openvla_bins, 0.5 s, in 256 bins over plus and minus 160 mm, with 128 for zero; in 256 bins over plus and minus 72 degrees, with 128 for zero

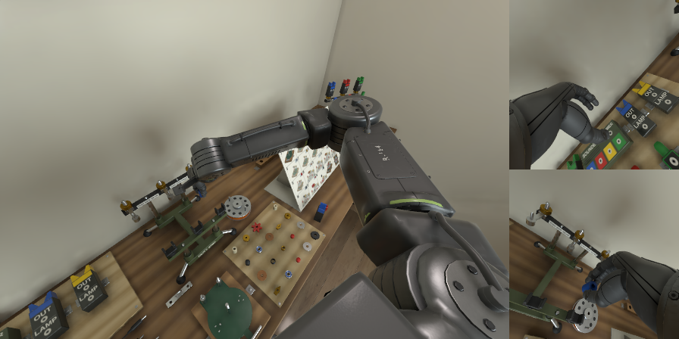R -154 63 549, 0 74 68, -60 -54 59, 10, tips 13 26 104, 21 47 105, 6 49 106, -9 36 47, -18 35 43. L -551 286 333, 0 74 67, 63 52 -57, 44, tips 12 -11 105, 20 -67 105, 6 -68 105, -8 -34 55, -18 -33 50. Base. Head -30 43. Camera 1479, 0 -73 -68

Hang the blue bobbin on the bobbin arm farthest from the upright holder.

22 147 104 128 119 119 0 128 128 128 128 128 128 128 128 128 128 128 128 128 128 128 128 128 128 128 128 128 140 128 128 128 128 128 128 128 128 128 128 128 128 128 128 128 128 128 128 128 128
